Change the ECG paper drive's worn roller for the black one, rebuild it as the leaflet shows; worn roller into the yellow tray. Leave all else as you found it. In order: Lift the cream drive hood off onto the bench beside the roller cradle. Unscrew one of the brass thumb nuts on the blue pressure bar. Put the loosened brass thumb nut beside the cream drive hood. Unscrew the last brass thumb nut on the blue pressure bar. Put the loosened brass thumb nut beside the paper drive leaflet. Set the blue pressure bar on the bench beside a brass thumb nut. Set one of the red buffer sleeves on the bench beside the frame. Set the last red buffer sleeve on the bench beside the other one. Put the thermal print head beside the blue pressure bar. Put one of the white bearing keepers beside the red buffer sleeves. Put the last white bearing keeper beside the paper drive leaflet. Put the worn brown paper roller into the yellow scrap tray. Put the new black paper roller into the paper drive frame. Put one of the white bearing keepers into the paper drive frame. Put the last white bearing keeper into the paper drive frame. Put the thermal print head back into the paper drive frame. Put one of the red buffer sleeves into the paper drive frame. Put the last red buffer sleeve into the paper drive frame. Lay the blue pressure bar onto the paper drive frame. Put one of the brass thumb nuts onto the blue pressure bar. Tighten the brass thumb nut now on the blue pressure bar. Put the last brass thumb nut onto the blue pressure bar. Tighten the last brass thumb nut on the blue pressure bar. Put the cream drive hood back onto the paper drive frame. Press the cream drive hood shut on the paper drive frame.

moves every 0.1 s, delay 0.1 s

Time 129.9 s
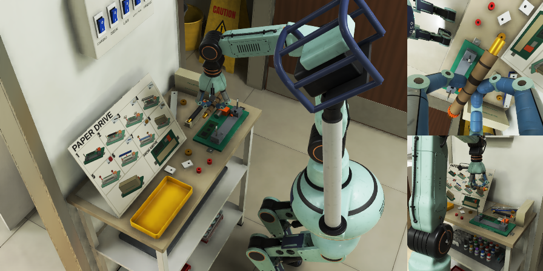C546 R509762541500600501413499550013t500478633i508507630m493507630e592684518

R467503447
R466510446
R467515448
R468518449
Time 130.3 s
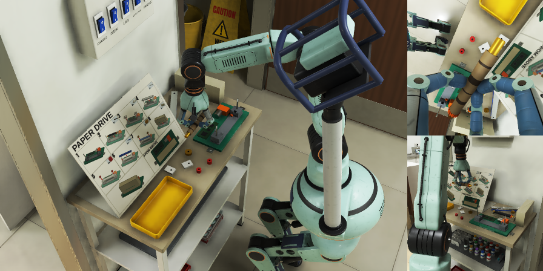C546 R494764518501600501413500550013t500478633i508507630m493507630e582687519

R469521449
R469525450
R470528452
R471531453
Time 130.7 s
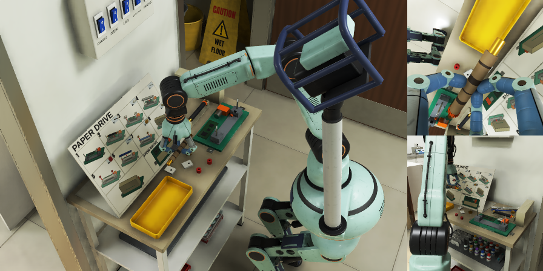C546 R481773497501600501413500550013t500478633i508507630m493507630e566693514

R472535454
R474538457
R477540462
R482537472
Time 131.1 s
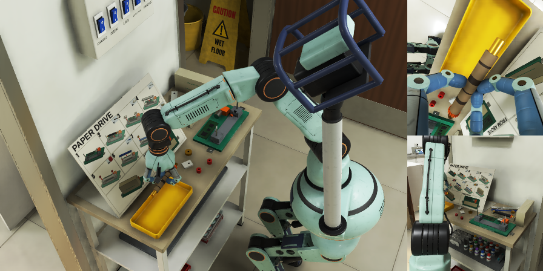C546 R469788478501600501413500550013t500478633i508507630m493507630e550703505

R490529484
R495519493
R499508498
R500503499
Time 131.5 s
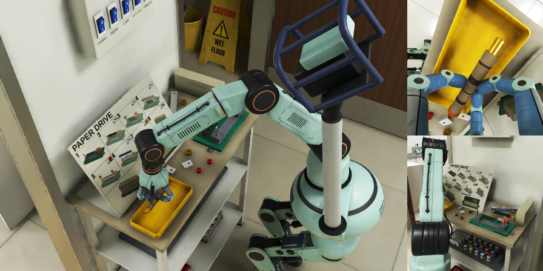C546 R465798471500600501413500550013t500478633i508507630m493507630e543710500

hold
hold
R501505500499500501500
R502510501498501501500
R502515501498501501500
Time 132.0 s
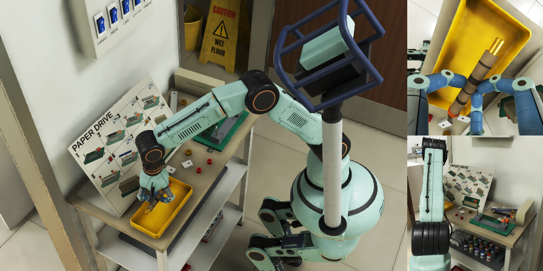C546 R465800471499600500413500550013t500478633i508507630m493507630e543710500

R501517500
R501519500
R500520500
R500515500
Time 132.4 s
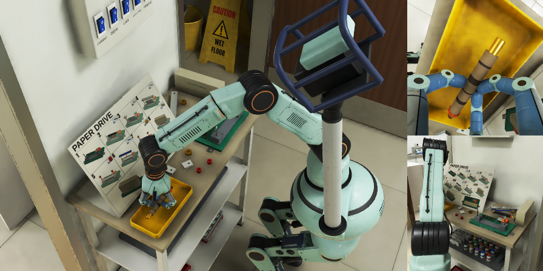C546 R465807471499600498414500551013t500478633i508507630m493507630e541711500

R501510500
hold
R500501500
hold
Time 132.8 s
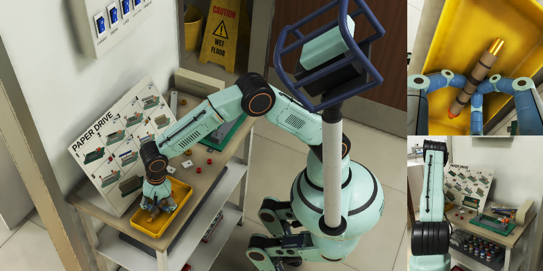C546 R465812471499600498414500551013t500478633i508507630m493507630e540713500

hold
Rt500508496
R500499500t500506497i500498498m500497498
Rt500501499i507502501m492502501
R500498500t500498500i513505503m487505503
R500491500501500499500t500497500i513505503m486505503
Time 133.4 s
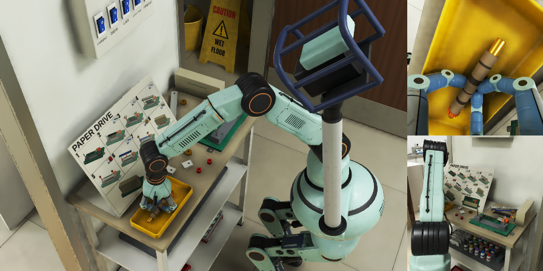C546 R465812471499600498414500551015t500478633i509508630m491508630e540713500

R500483500502500499500i511504502m489504502
R500475503502500499500i504502501m496502501
R502470510i501500500
R506469526i499499500m501499500
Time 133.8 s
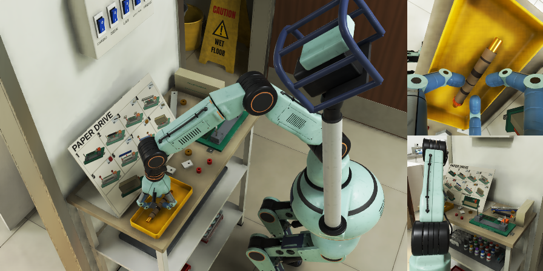C546 R466805472500600500414500551035t500475633i523513633m478513633e542711500

R511471542
R513477551t500501500
R514483554
R514487555
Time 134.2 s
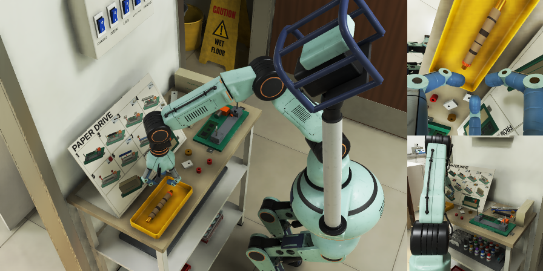C546 R470793488500600500414500551034t500475633i522512633m478512633e550703508

R514490557
R514492558
R514495556
R515496558
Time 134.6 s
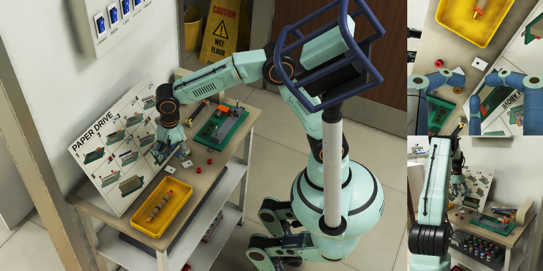C546 R476788513500600500414500551033t500476633i522512633m478512633e559697517

R515497558
R514499558
R513501557
R514503557
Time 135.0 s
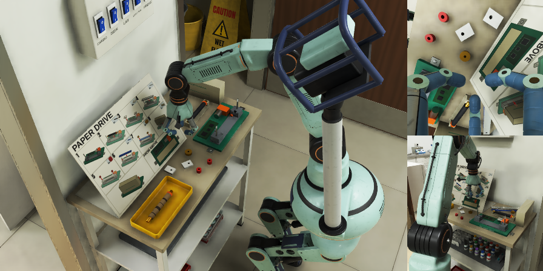C546 R483786539500600500414500551033t500476633i522512633m478512633e564694524

R514505557501499500500
R514508556
R514511556
R513515552
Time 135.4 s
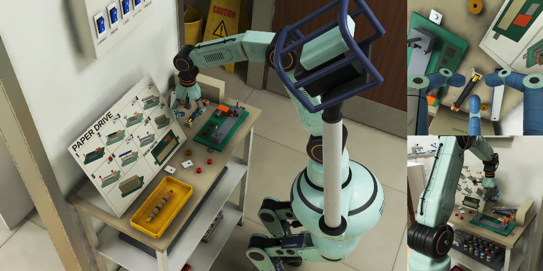C546 R490789564500600500413500550033t500476633i522512633m478512633e564695531

R511519544
R507520530
R504518516
R501511506
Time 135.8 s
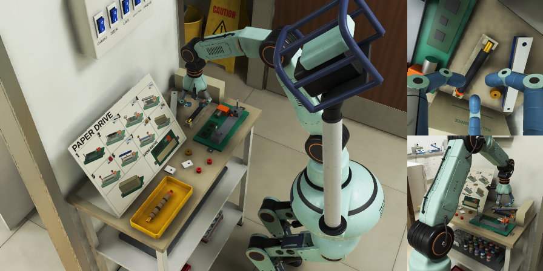C546 R495796583500600500413500550033t500476633i522512633m478512633e561699538

hold
R500500499500500500500
hold
R500501500t500497500i502502500m498501500
R500508500
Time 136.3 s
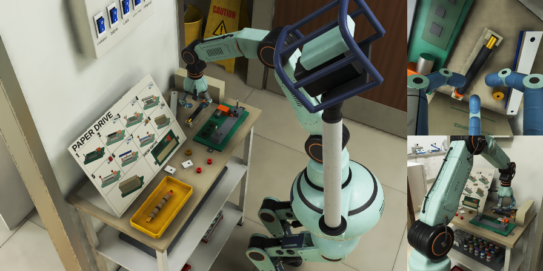C546 R495799584500600500413500550033t500476633i522512633m478512633e560700539

R500516499
R500520499
R500520500
R500515500
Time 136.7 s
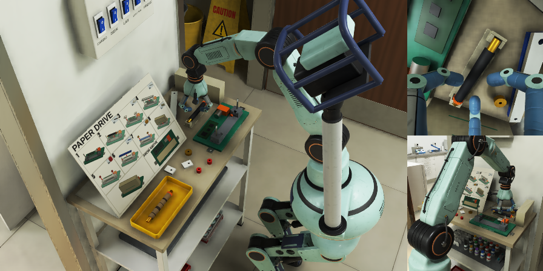C546 R495805584500600500413500550038t500473633i524514633m477513633e559702541

R500510500
hold
R500501500
hold
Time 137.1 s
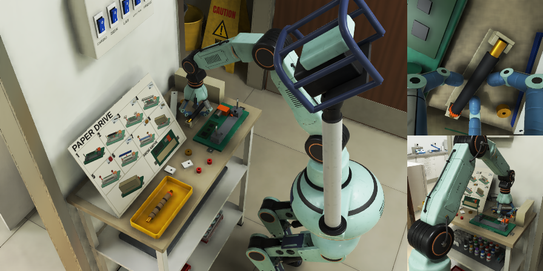C546 R495810584500600500413500550038t500473633i524514633m477513633e557703542

hold
Rt500506500i495497500m505498500
hold
Rt500505500i495497500m505497500
Rt500503500i495497500m505497500
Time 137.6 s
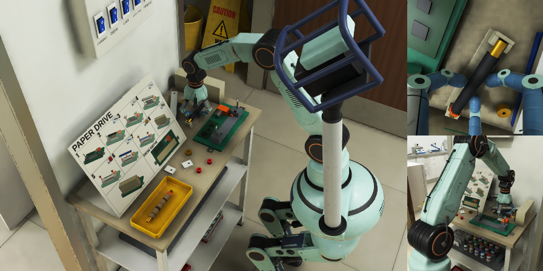C546 R495810584500600500413500550029t500478633i520512633m480511633e557703542

Rt500498500i495497500m505497500
Ri498498499m505497499
Ri500500499m506496499
Rm506496499
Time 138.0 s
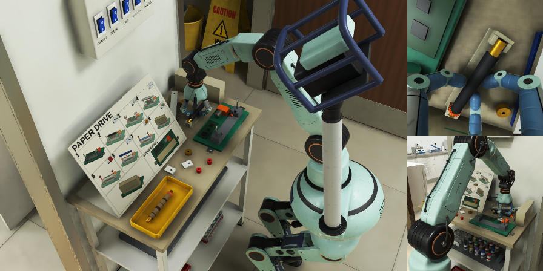C546 R495810584500600500413500550024t500477633i516510633m485509634e557703542

hold
Rt500503499i498498499m503497497
Rt500506498i494496497m506495495
Rt500508497i491494495m509494493
R501496499t500507497i491495495m509493493
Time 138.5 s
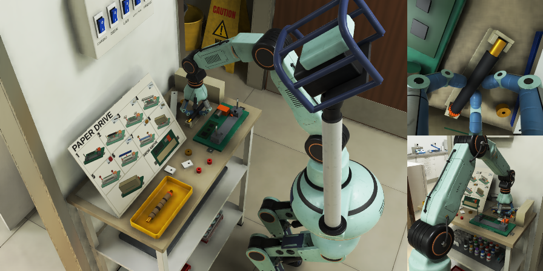C546 R495810585500600500413500550021t500478632i515509632m488509633e557703542

R501488499t500508496i493495496m508493494
R502478498i494495496m507493495
R506471496
R513464491
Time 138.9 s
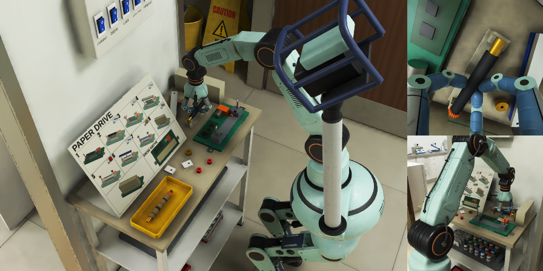C546 R496805584500600500413500550014t500479633i510508630m492508631e559701540

R523460485
R532462479
R538467475
R540480474
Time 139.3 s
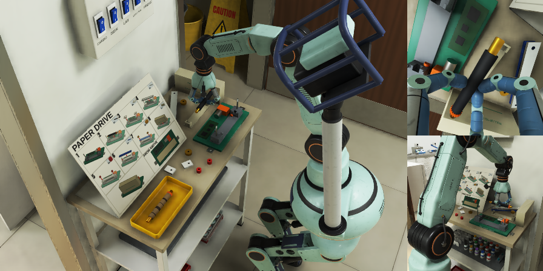C546 R505788578499600501413499550014t500479633i510508630m493508631e572692532

R538497475
R532516479
R521533486
R511536493
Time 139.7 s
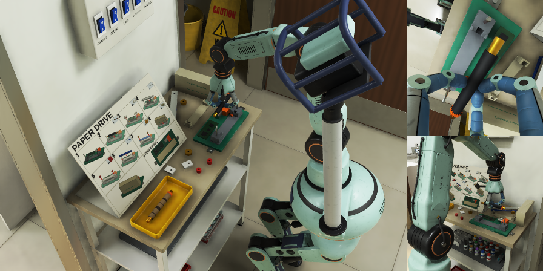C546 R521786567499600501413499550014t500479633i510508630m493508631e586686522

R505527497i497495497m504492495
R502516499
R500507499
R500502500
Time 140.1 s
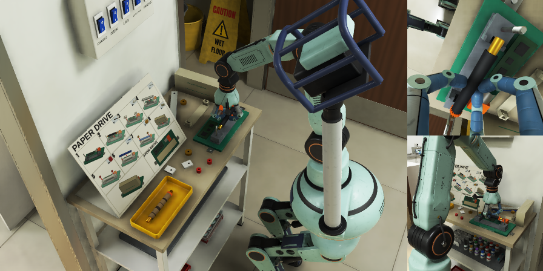C546 R524799565500600500413500550014t500479633i510508630m493508631e583687524

hold
hold
hold
R500501500500501500500
R500502501500502500500
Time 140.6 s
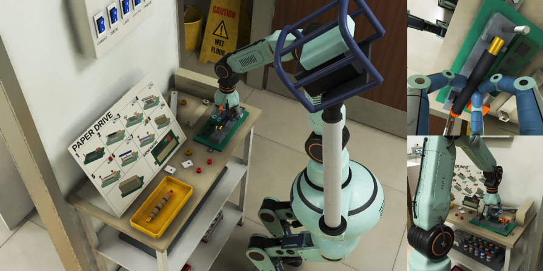C546 R524799565500600500413500550014t500479633i510508630m493508631e583687524

R500502501500503500500
R500502501499503500500
R500504501
R500507501
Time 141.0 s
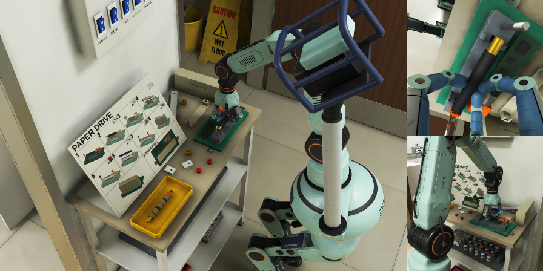C546 R524800565500600500415500553014t500479633i510508630m493508631e582687524

R500510500
R500512500
R500511500
R500509500
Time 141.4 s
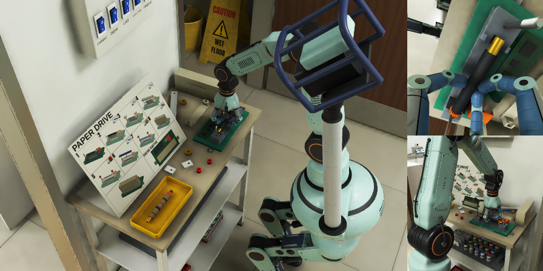C546 R524804565500600499415500553014t500479633i510508630m493508631e580688526

R500505500
Rt500509495i498495498m503491496
R500500500
hold
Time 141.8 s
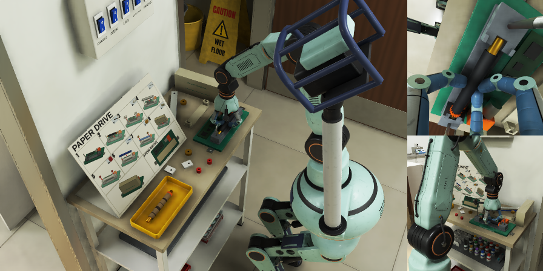C546 R524807565500600499415500553013t500479633i510507630m493508631e578689527

Rt500507496i498496498m503495497
Rt500502499i499499500m501498499
R500499500t500499500i501501500m499500500
Rt500497500i503502500m497501500
R500498500t500495500i505502500m495502500
R500491500501500500500t500490499i512505501m484507500
R500482500t500495499i511505502m484506501
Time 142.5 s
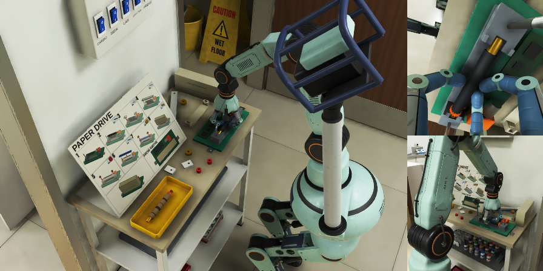C546 R524806565500600499415500553020t500475633i512509630m490509631e579688527

R497472496t500500499m490503501
R491465490t500503500
R481465478
R471471468
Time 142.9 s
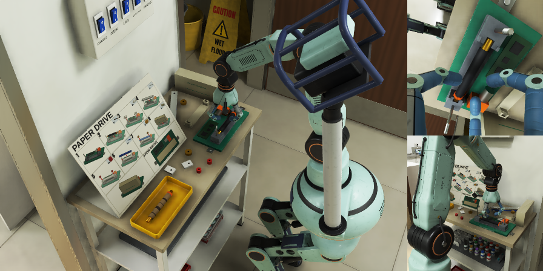C546 R522795563500600500415499553039t500471632i523514632m476514632e584686523

R465480460500499500500
R463489457
R461496456499499500500
R460502455
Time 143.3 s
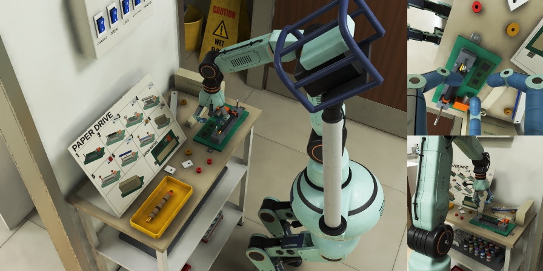C546 R508785547500600501415499553039t500472633i523514632m476514632e583686521

R460507455499499500500
R461512456
R462518457499499501500
R464523458
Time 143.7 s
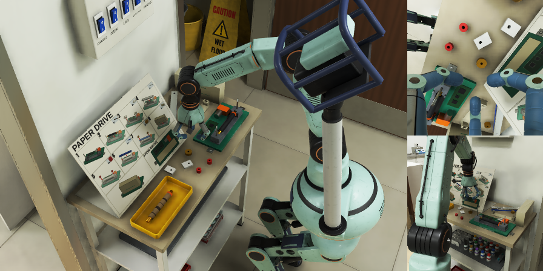C546 R491787528501600501414500552039t500472633i523514632m476514632e570691521

R469529464499499501500
R475533472
R484530483
R493523492
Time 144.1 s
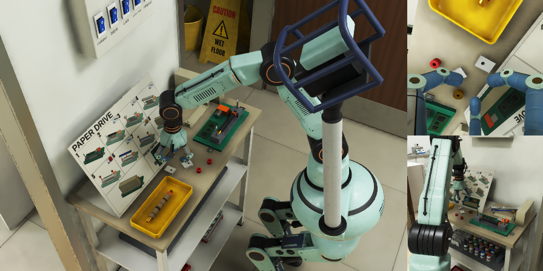C546 R477799512500600501414500550039t500472633i523514632m476514632e555699517

R498513498
hold
hold
hold
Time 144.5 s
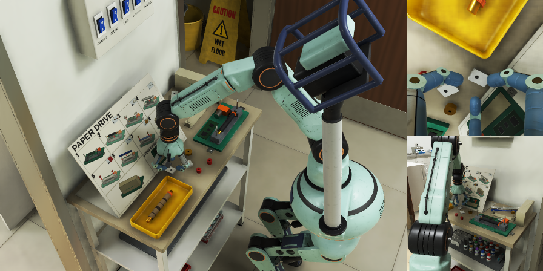C546 R475805510500600500414500550039t500472633i523514632m476514632e551702516

hold
R501511499
R501521499500499499500
R500520500
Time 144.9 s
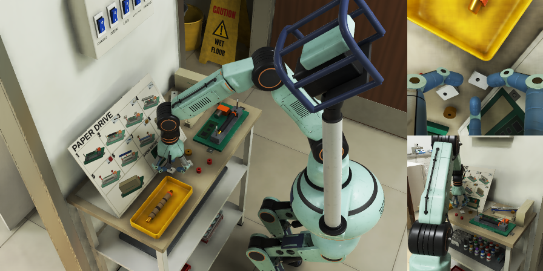C546 R475808510500600500414500550039t500472633i523514632m476514632e551702516

R500514500
R500506500
hold
hold
